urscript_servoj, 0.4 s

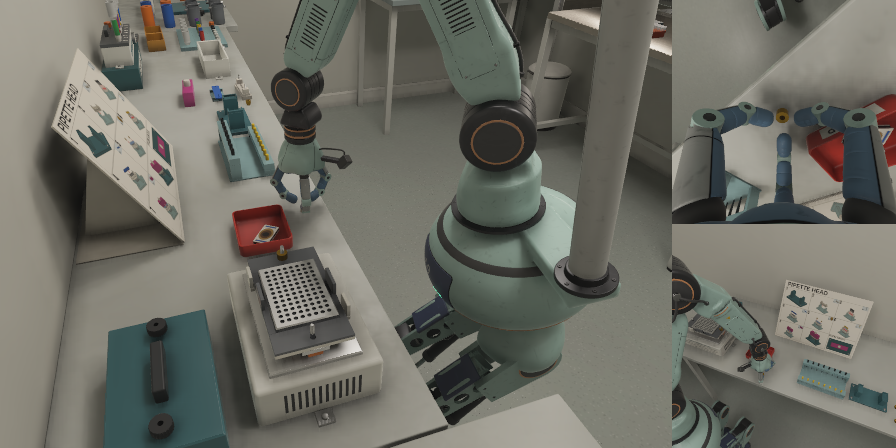R joints 25 12 134 11 24 -66, 281 -143 18, 0 0 -100, 85 52 0, 26, tips 0 -21 132, 18 10 133, -18 11 133. Torso joints 192. Base. Camera 343 715 587, -12 -80 -59, -99 15 0
servoj([0.4372, 0.2114, 2.3438, 0.1915, 0.4248, -1.1514])
rq_move(208)
set_thumb([0.000, -0.021, 0.132])
set_index([0.018, 0.010, 0.133])
set_middle([-0.018, 0.011, 0.133])
set_torso([0.192])
set_base([0.000, 0.000, 0.0000])

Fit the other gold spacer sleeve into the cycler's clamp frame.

servoj([0.4400, 0.2424, 2.3450, 0.2069, 0.3929, -1.1713])
rq_move(209)
